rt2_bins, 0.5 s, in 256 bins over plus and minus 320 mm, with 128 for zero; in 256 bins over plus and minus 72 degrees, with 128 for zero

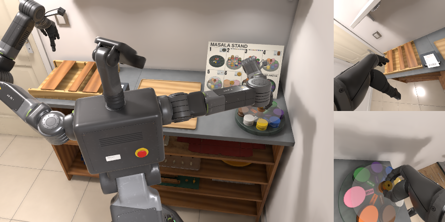R 235 -710 106, 0 0 -100, -89 -45 0, 27, tips 15 26 124, 24 68 126, 7 69 126, -10 43 56, -22 42 51. L 493 242 466, 0 0 -100, -100 2 0, 96, tips 15 12 123, 21 -106 124, 4 -106 125, -13 -107 122, -28 -104 102. Base. Camera -759 -54 1053, 74 -12 -66, -20 -98 -5

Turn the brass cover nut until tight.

0 128 128 128 127 128 206 155 128 126 128 128 130 128 128 130 128 128 127 131 128 128 129 128 128 128 128 128 128 0 128 128 128 128 128 128 128 128 128 128 128 128 128 128 128 128 128 128
